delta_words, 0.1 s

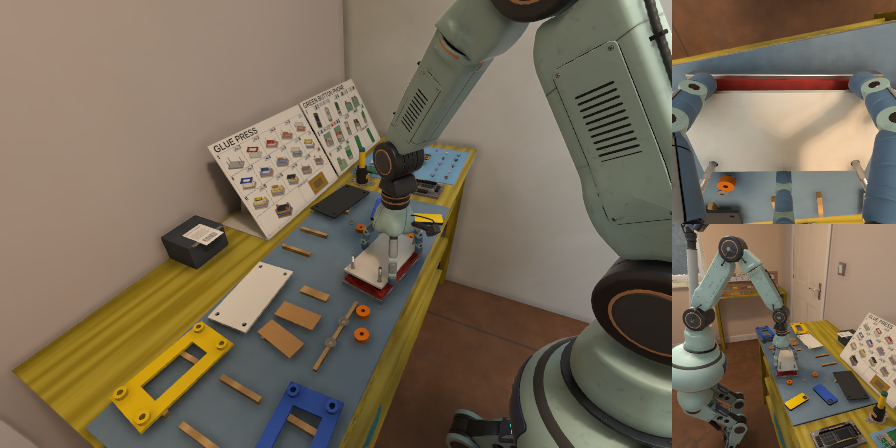R 107 510 580, 0 100 0, -93 0 -36, 130, tips 0 -73 148, 63 34 148, -65 37 147. Base. Camera 575, -3 58 82, 100 5 0

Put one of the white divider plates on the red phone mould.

R down 5 tipaway 0 close 15t500504501i494499501m509496502 B500500500
